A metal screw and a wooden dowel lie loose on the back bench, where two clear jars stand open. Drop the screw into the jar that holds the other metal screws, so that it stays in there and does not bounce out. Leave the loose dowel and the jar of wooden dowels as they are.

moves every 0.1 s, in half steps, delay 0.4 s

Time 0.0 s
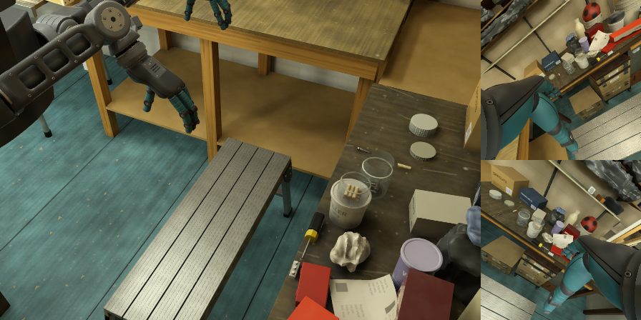C544 R461653441499600501591501458096t515488623i521606624m504606625r487607622e375624388 L474653548501600500409501542096t515512623i521394624m504394625r487393622e408659616

hold
B504500500
B513500500
B525500500
B538499500
B549499500
B558499501
B563499501
B565499501
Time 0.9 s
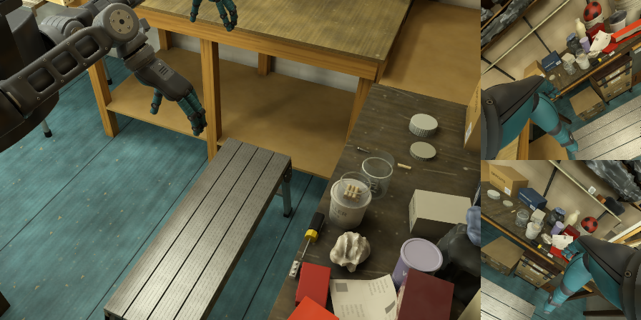C544 R469653437499600501591501458096t515488623i521606624m504606625r487607622e383624384 L482653544501600500409501542096t515512623i521394624m504394625r487393622e417660612

B565499500
B562499500
B556499500
B548499500
B538500500
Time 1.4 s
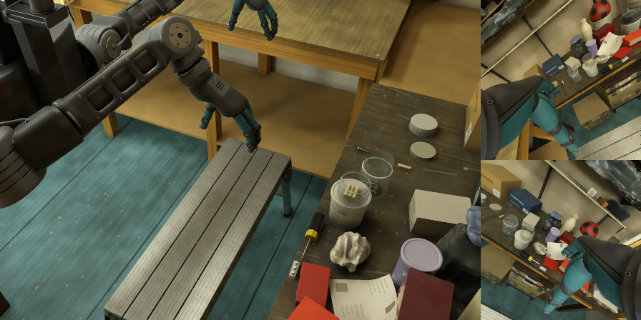C544 R499653423499600501591501458096t515488623i521606624m504606625r487607622e413624370 L512653530501600500409501541096t515512623i521394624m504394625r487393622e446659598

B525500500
B512499501
hold
hold
hold
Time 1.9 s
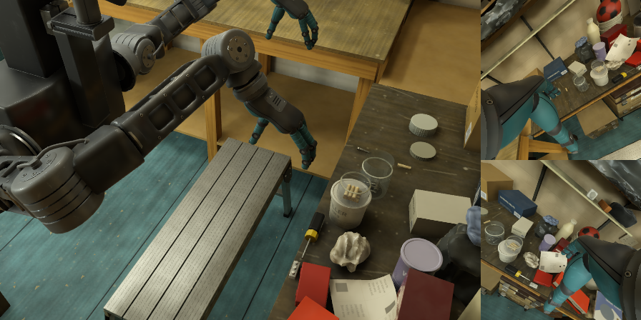C544 R520653413499600501591501458096t515488623i521606624m504606625r487607622e432624361 L533653520501600500409501541096t515512623i521394624m504394625r487393622e465659589

hold
hold
hold
hold
Lm500503500
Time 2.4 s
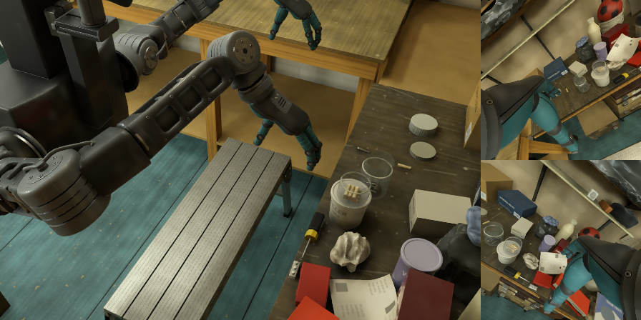C544 R521653413499600501591501459096t515488623i521606624m504606625r487607622e435624360 L534653520501600500409501541096t515512623i521394624m504394625r487393622e467659588

Li498500500m500520498r500513502
Li496500500m500547483r501546492
Li495500500m502554459r502560468
Lm502537455r502547450
Li498500500m502513470r502519459
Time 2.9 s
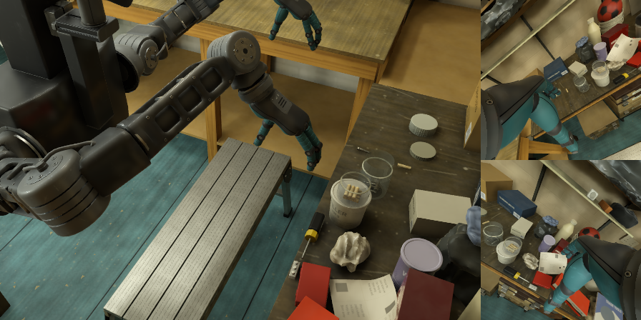C544 R521653413499600501591501459096t515488623i521606624m504606625r487607622e435624360 L534653520501600500409501541096t515512623i521394624m504401625r487397622e468659588

Lr501504480
Lm500500496r500501493
Lr500499495
hold
hold
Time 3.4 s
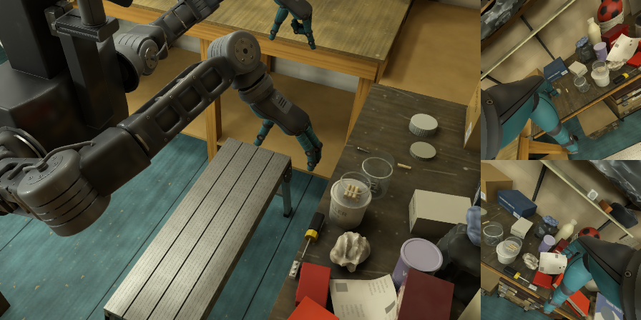C544 R521653413499600501591501459096t515488623i521606624m504606625r487607622e435624360 L534653520501600500409501541072t515512623i515395624m506456576r490460571e468659588

hold
Re500500500 Le505506497
hold
Re500500500 Le507510496
Le507512496
Re500500500 Le512516493
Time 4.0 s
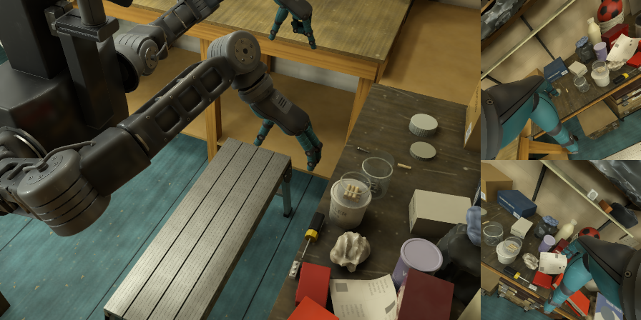C544 R521653413499600501591501459096t515488623i521606624m504606625r487607622e435624360 L534653520501600500409501541072t515512623i515394624m506456574r490459566e468660588

Le517520491
L505502497500498500500t500494502i500506502e521518487
L523516494500490500500t500488502i500511502
L545532491499480502500t500489501i500512501
L566546489499468504500t500490499i500511497
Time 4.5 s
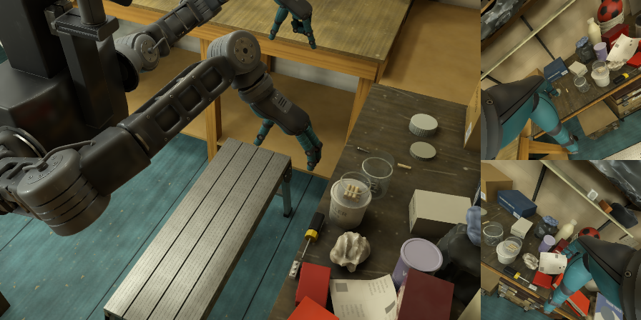C544 R521653413499600501591501459096t515488623i521606624m504606625r487607622e435624360 L534653520501600500409501541072t515512623i515394624m506456574r490459566e471664586

L580550485499462504500t500492495i500510491
L584558478501460504500t500490489i501512483
L584558480501460502500t501489484i501510486
L582562483501460502500t501490487i501509492
L580564485499460502500t501488492i501510498
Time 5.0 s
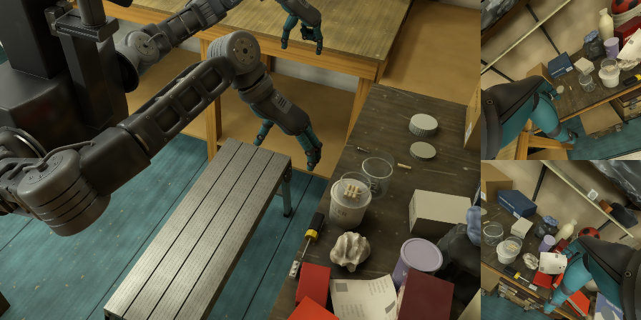C544 R521653413499600501591501459096t515488623i521606624m504606625r487607622e435624360 L544660518499600499403500525049t515497624i515412624m506456574r490459566e479669580

L576568484499458502500t500490497i500506499
L571574486501458502500t501490499i501505500
L567580487501460502500t500499500i500502499
L562584488499460502500t500497498i501509496m500500498r500500498
L557588490499458502500t499500500i500503500m500501500r500501500
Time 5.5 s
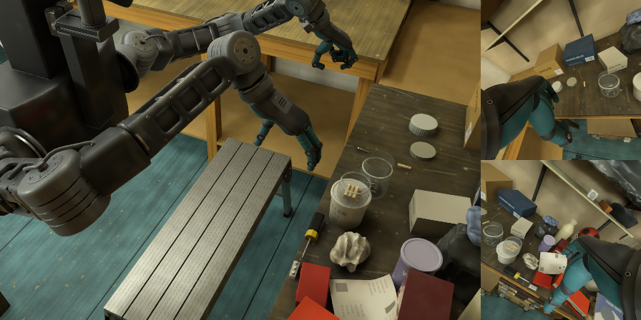C544 R521653413499600501591501459096t515488623i521606624m504606625r487607622e435624360 L566675513496600497401496489022t517479607i517430608m506456574r490459566e492678565

L550590492499458502500t500498500m500500501
L542594492499460502500t501495499i501504500m501500500r500500499
L538596493499460502500t502487495i502512494m500500497r500500497
L531600495499460504500t500500501i499498501m500500501r500500501e510522453
L525598495499460504500r500500502e510518455
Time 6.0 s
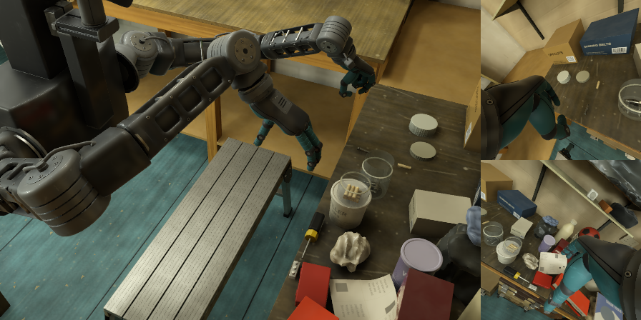C544 R521653413499600501591501459096t515488623i521606624m504606625r487607622e435624360 L583696510494600495412493453012t517473606i518436607m506457573r490460566e499685552

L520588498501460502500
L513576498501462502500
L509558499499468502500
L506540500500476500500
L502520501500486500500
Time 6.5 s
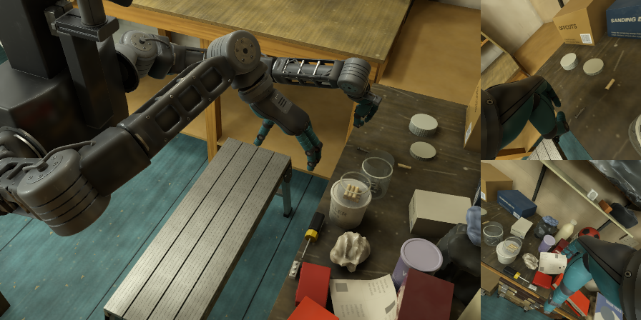C544 R521653413499600501591501459096t515488623i521606624m504606625r487607622e435624360 L591719509493599491432489427007t517469606i518437607m506457574r490460566e501690542

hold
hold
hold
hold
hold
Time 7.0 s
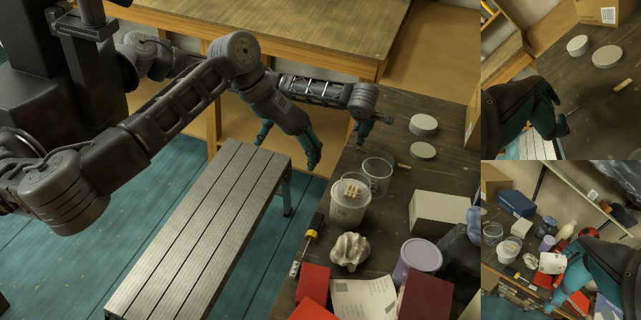C544 R521653413499600501591501459096t515488623i521606624m504606625r487607622e435624360 L594733508494599489454488412011t517471607i517434608m506457575r490460566e503692532

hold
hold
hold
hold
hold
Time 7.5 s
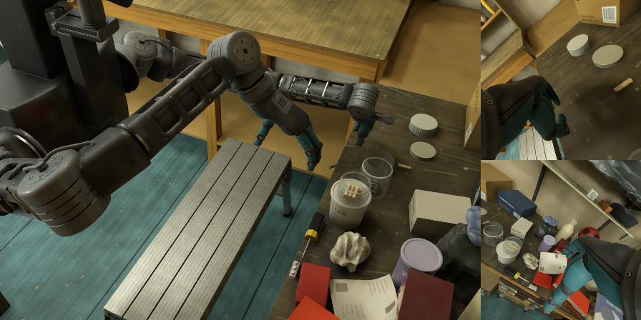C544 R521653413499600501591501459096t515488623i521606624m504606625r487607622e435624360 L593733508494599489453488412011t517471607i517434608m506457575r490460566e503692532

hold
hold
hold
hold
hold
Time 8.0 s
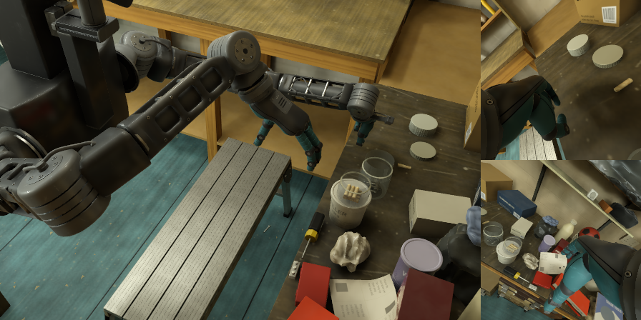C544 R521653413499600501591501459096t515488623i521606624m504606625r487607622e435624360 L593733508494599489453488412011t517471607i517434608m506457575r490460566e503692532

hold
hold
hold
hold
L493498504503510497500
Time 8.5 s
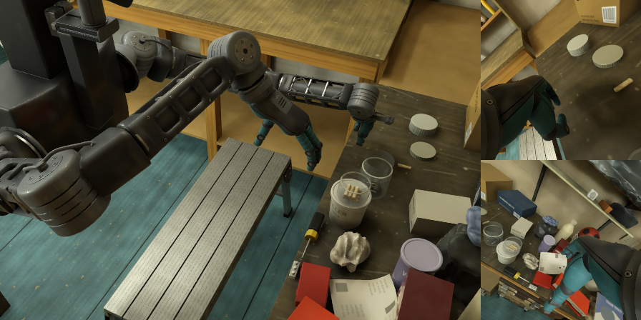C544 R521653413499600501591501459096t515488623i521606624m504606625r487607622e435624360 L593733508494599489453488412011t517471607i517434608m506457575r490460566e503692532

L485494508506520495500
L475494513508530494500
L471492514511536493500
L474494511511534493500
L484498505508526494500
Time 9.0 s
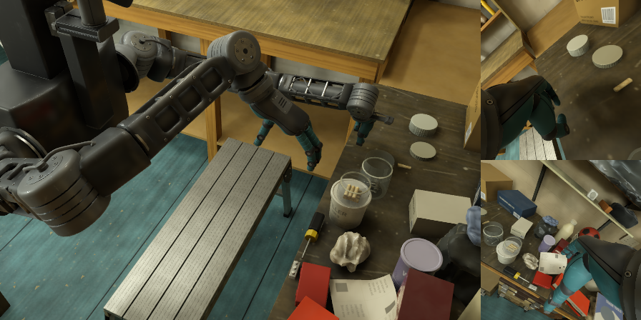C544 R521653413499600501591501459096t515488623i521606624m504606625r487607622e435624360 L593733508495599490451489414011t517471607i517434608m506457575r490460566e502693533

L494500500503514497500
L498498499
hold
hold
B499500500
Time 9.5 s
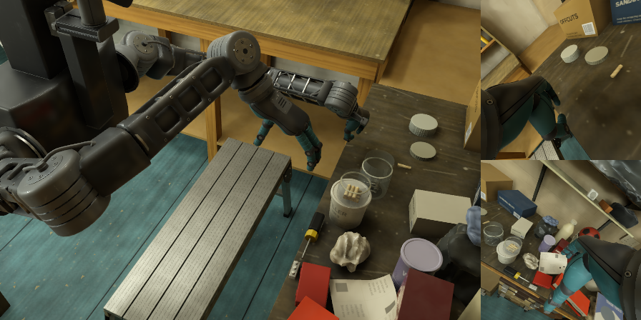C544 R521653413499600501591501459096t515488623i521606624m504606625r487607622e435624360 L587731512500600500429500430011t517471607i517434608m506457575r490460566e496696548

B493501500
B483501500
B470500500
B458500500
B449501500
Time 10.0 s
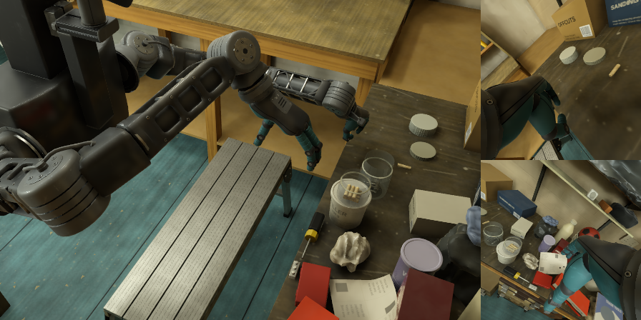C544 R521653413499600501591501459096t515488623i521606624m504606625r487607622e435624360 L587731512500600500428500431011t517471607i517434608m506457575r490460566e495696549

B441502500
B436501499
B434501499
B434501500
B436501500
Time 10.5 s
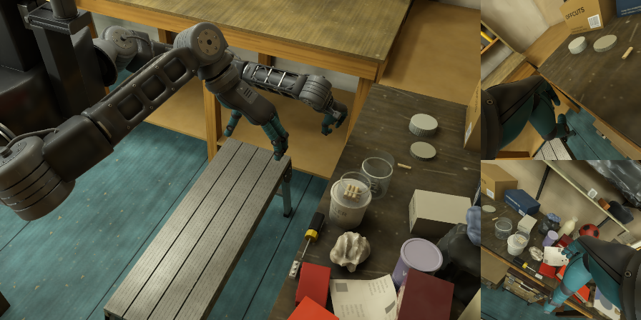C544 R500653423499600501591501459096t515488623i521606624m504606625r487607622e414624370 L566731522500600500428500431011t517471607i517434608m506457575r490460566e475696559

B441501500
B448501500
B458501500
B469501499
B481500499
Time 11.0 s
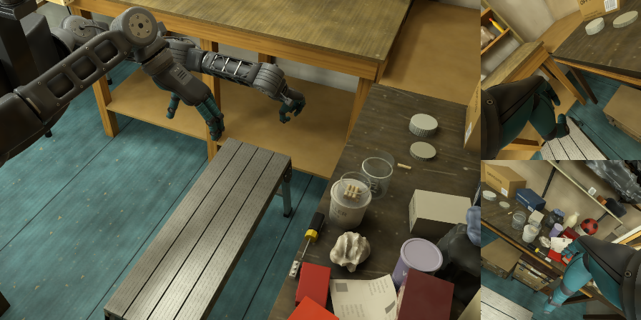C544 R469653437499600501591501458096t515488623i521606624m504606625r487607622e383624384 L535731536500600500428500431011t517471607i517434608m506457575r490460566e444696573

B492500500
hold
hold
hold
L498502499
